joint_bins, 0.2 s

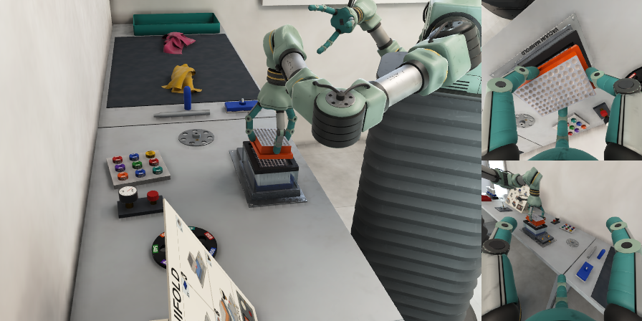R joints 9 38 21 128 -93 84 -130, 396 -209 290, 38 92 -7, 87 -38 -30, 142, tips 0 -82 147, 71 41 147, -71 41 147. L joints 66 59 -61 121 130 -136 48, 418 322 134, 3 9 -100, -50 87 7, 81, tips 0 49 147, 43 -23 146, -43 -22 147. Torso joints 417. Base. Camera 152 1350 683, 28 -82 -50, -94 -33 2

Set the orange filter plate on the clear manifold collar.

128 128 128 128 128 128 128 255 128 128 128 128 128 128 128 128 128 125 128 129 128 124 130 127 119 128 128 128 129 129 128 128 128 128 128 128 128 128
